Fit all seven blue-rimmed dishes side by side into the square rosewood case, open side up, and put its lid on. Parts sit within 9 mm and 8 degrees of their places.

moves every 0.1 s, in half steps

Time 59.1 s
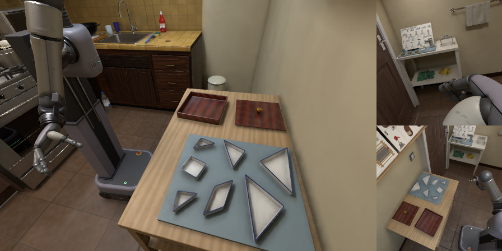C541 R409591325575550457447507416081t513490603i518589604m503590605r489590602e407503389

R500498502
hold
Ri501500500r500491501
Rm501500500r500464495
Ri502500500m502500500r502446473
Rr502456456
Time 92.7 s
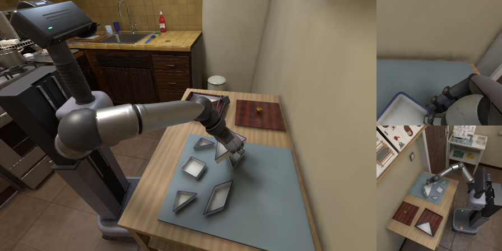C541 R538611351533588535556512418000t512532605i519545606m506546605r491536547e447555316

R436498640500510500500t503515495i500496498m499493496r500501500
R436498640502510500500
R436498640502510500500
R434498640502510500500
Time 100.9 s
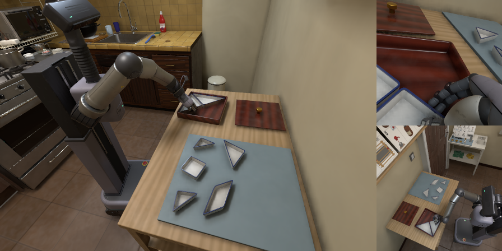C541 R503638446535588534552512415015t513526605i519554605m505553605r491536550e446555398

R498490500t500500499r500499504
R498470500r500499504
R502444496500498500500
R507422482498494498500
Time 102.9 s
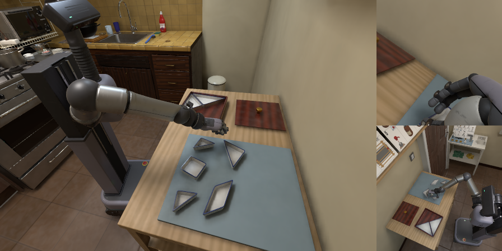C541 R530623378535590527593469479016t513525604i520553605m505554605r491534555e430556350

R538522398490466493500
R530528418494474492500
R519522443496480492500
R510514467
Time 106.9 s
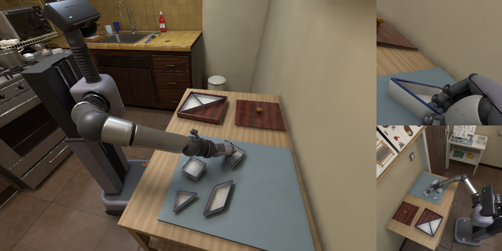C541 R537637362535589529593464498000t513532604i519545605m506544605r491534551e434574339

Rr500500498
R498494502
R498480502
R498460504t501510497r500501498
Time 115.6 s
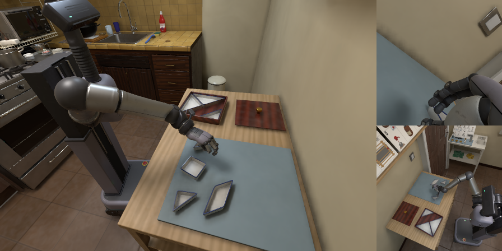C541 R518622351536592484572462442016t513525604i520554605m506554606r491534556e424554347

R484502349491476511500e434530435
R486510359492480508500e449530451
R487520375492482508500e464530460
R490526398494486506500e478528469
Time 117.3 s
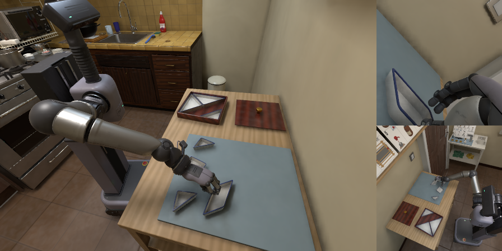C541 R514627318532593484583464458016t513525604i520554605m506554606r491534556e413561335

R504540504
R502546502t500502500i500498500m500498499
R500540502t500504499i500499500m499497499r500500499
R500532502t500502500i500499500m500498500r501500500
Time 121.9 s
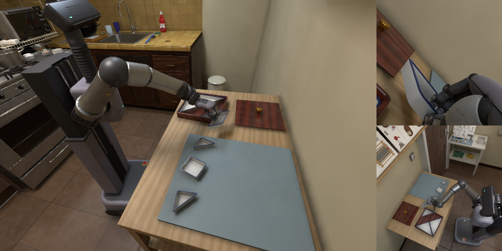C541 R526623408533593486586464463000t513533604i520546605m505545605r491536547e443552379

R516500651502496500500t500510497m500494498r500501500
R514498651
R514500649500496498500
R514502641500496498500
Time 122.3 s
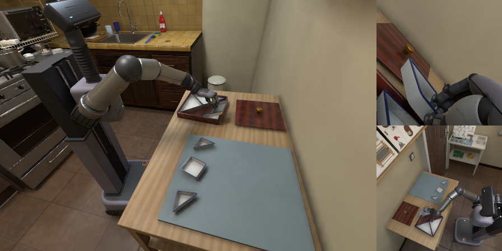C541 R529623431533593487586464464000t513533604i520546605m505545606r491536547e448556395

R511508628
R510510604
R506510578
R503508548
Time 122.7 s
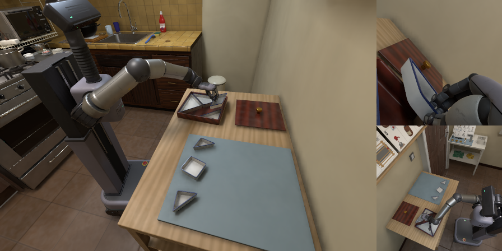C541 R531624449533593487587464465000t513533604i520546605m505545606r491536547e451564408

hold
hold
R498498502
hold
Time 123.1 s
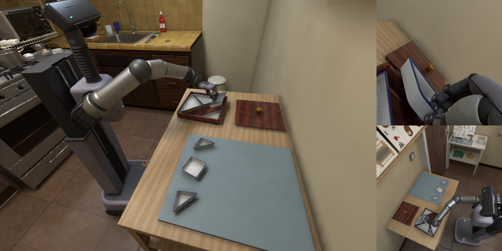C541 R531625452534593487587464465000t513533604i520546605m505545606r491536547e451566410

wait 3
R498498498
hold
hold
R498498498
hold
hold
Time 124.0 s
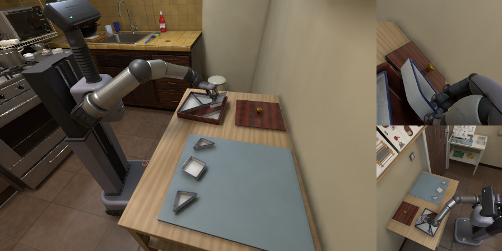C541 R531625451534593487587464465000t513533604i520546605m505545606r491536547e451565410

hold
R500502500500494500500
R500508498500490500500
R500520498500488500500
R500530498500490500500
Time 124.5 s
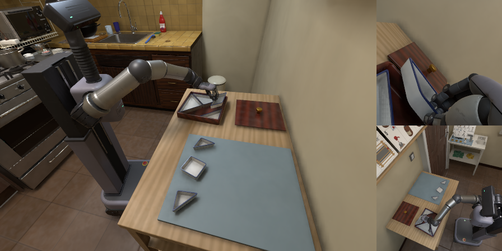C541 R532626451534593488588464469000t513533604i520546605m505545606r491536547e451565409

R500536500
R500536502
R500534504
R500530504
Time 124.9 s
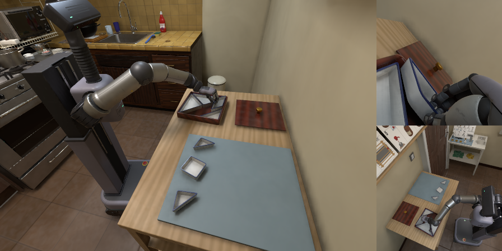C541 R532632451534593489589464471000t513533604i520546605m505545606r491536547e452568409

R500528504500498500500
R500524502500494500500
R500518500
R498510500t500510496m499493496
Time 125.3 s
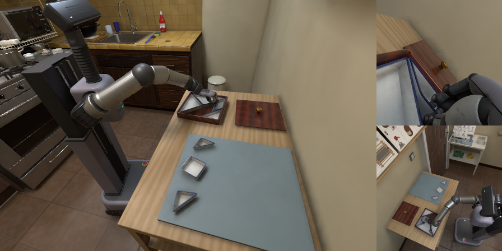C541 R532637452534593490589464473000t513533604i520546605m505545606r491536547e453570410

hold
hold
hold
Rt500508498i499496499m500496498
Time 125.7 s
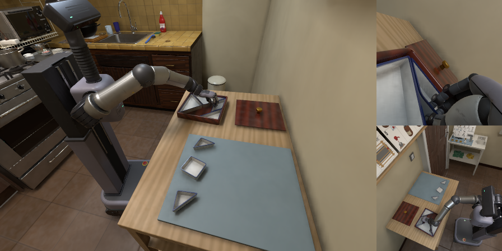C541 R532637452534593490590464473000t512533604i520546605m504544605r491536547e453570410

R498496500t500503499i500499499m500499499
Rt500499500i500501500m500501500
Rt500498500i500502500m500502500
Rt500497500i500503500m500503500
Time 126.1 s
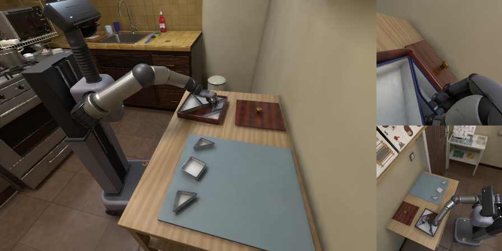C541 R532637452534593490590464473003t512531605i520547605m505546606r491536547e453570410

Rt500496500i500505500m500504500
Rt500495500i500505500m500507500r500499504
Rr500498505
Ri500502501r500498506
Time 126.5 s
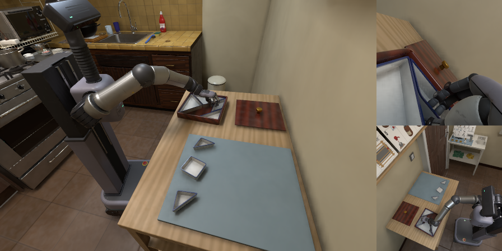C541 R532637452534593490589464473014t512526604i520552605m505552605r491535550e453570410

R500494500m501502500r500499505
R498476500i500501500
R498452498
R493426482498494502500
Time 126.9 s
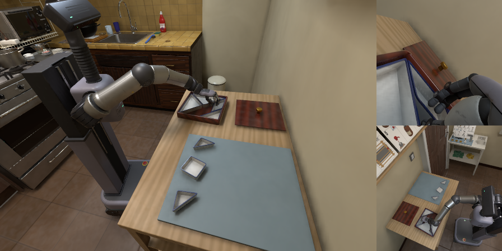C541 R532634452534593490590464473016t512525604i520553605m505554606r491534555e453568409

R488414461498486502500
R478426423496472504500
R468448394496462504500
R459472372494454502500
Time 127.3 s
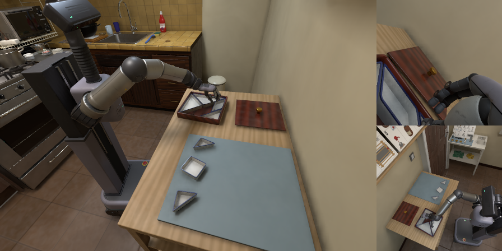C541 R530623443534594492592465484016t512525604i520553605m506554606r491534555e449558397

R455488364494452502500
R452496362492450498500
R452500362490450497500
R453500364488450495500r500499501e431504342
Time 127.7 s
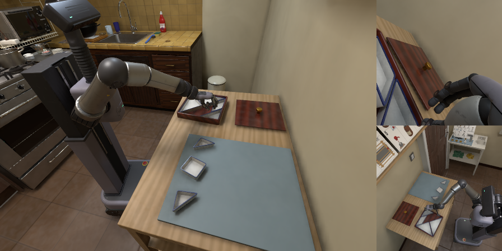C541 R524621424535593497593465506016t512525604i520553605m506554606r491534555e441551373

R453502366486452495500e424516350
R455502368484452493500
R455502370482454493500
R457500372478454495500
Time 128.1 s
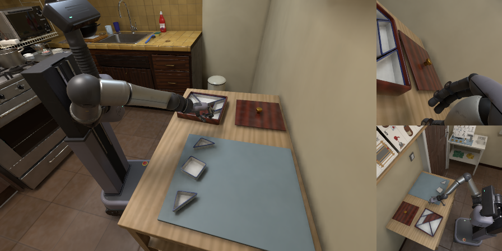C541 R517622400540592500586463536016t512525604i520553605m506554606r491533556e428554350

R457500374476454499500
R459500374474456501500
R459498374474456505500
R461498372476456509500
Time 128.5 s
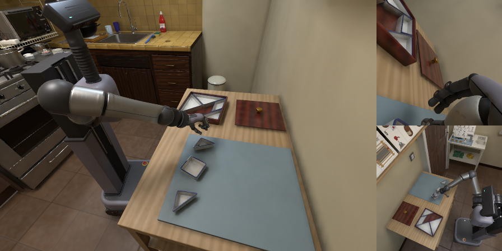C541 R511622380541591497574469560016t512525604i520553605m506554606r491533556e416552344

R461498374477456513500
R461498374479456515500
R461498374481456517500e496498500
R461498370483454517500e508510492
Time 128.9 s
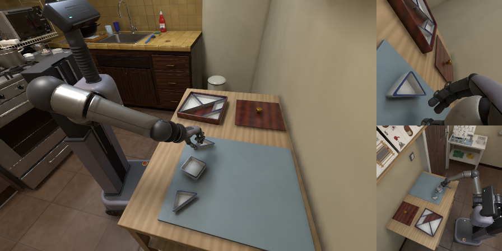C541 R505622361535593496559481579016t512525604i520553605m506554606r491533556e412550344

R459498370485454517500e515520485
R459500368487452515500e521536475
R459502368489452513500e524548469
R459512376490454509500e528556464
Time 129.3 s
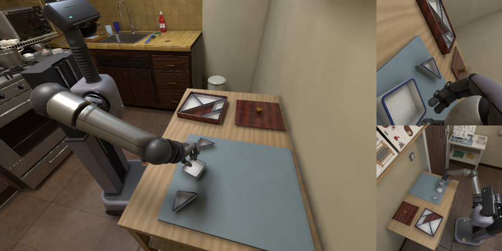C541 R498622340529596497538492592016t512525604i520553605m506554606r491533556e414555341

R464522388492458504500
R469528412494466502500
R476526433494476500500
R486518459496486500500
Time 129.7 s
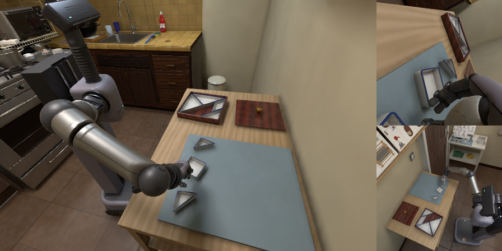C541 R493626324527596499519495598016t512525604i520553605m506554606r491533556e418563336

hold
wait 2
R498498502
hold
hold
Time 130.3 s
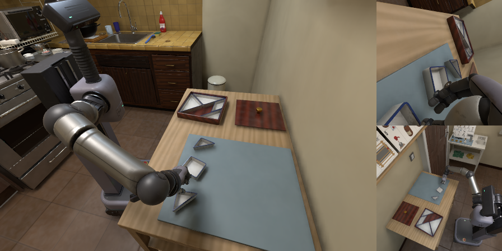C541 R492627321528596499516496599016t512525604i520553605m506554606r491533556e419565335

Re489514487
R500498502500498500500e479528475
R500498502e470544464
Re472552461
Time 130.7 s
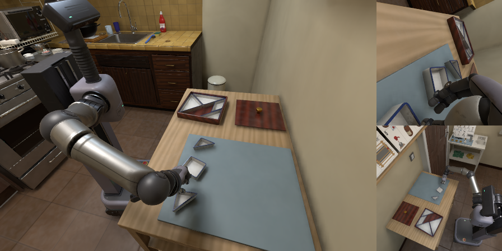C541 R492627322527596499515496599016t512525604i520553605m506554606r491533556e417568332

Re470556464
Re474556469
Re479556473
Re483556477
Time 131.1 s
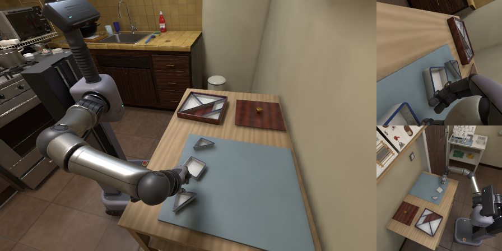C541 R492627322527596499515496599016t512525604i520553605m506554606r491533556e413576327

Re487554481
Re489550485
Re493544488
Re495542490
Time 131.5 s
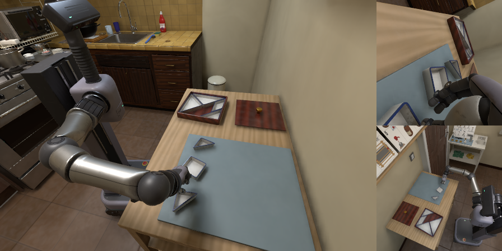C541 R492627322527596499515497599016t512525604i520553605m506554606r491533556e411584324

Re498540492
hold
hold
R500496502e500516498
